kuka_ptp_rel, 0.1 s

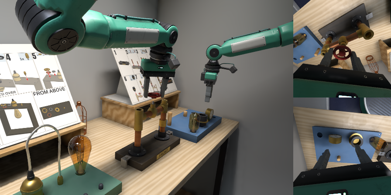R joints 33 45 -63 87 52 -71 2, 527 -315 159, 1 0 -100, -60 80 0, 73. L joints 36 25 -75 104 31 -85 57, 461 40 225, 20 -4 -98, 28 96 2, 50. Torso joints 939. Base. Camera -175 481 427, 81 -52 -27, -53 -85 5

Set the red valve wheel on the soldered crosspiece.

R: PTP_REL {A1 -1.01, A2 -1.35, A3 0.68, A4 -3.81, A5 -0.30, A6 1.95, A7 1.91}
L: PTP_REL {A1 -0.04, A2 -0.04, A3 -0.03, A4 -0.06, A5 -0.06, A6 0.04, A7 0.01}
L: GRIP(40.4)
